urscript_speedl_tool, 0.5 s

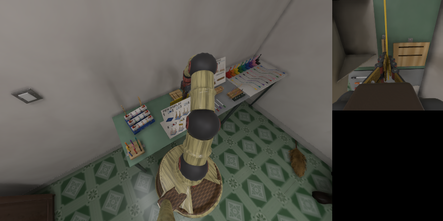R 171 810 723, 0 100 2, -52 -2 85, 2. Camera 970, 0 82 57, 100 0 0

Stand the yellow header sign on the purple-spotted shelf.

speedl(in_tool([0.210, 0.072, -0.095, -0.02, 0.01, -0.05]), a=5)
rq_move(255)
